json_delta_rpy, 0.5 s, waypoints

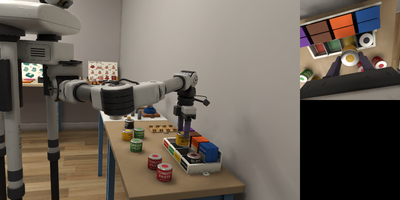R 724 29 127, 1 0 -100, 33 -95 0, 53. Base. Camera 621 -958 452, -4 98 -20, 100 6 6

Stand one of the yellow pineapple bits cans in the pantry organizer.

{"arm": {"position": {"x": 19.4, "y": 7.4, "z": -23.3}, "rotation": {"roll": -1.3, "pitch": 3.8, "yaw": 0.0}, "grip": 0.45}, "base": {"forward": -0.1, "left": 0.1, "turn_left": 0.0}}
